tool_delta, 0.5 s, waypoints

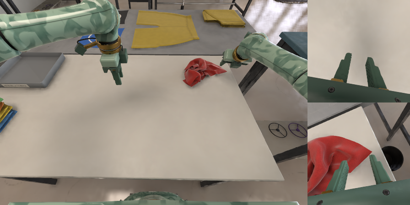R 382 443 569, 10 83 55, 98 1 -18, 44. L -131 351 369, 0 100 0, -2 0 100, 30. Base. Head 0 54. Camera 516, 0 81 59, 100 0 0

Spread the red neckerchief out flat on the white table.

R501509531497508503500 L500500500 B500500500
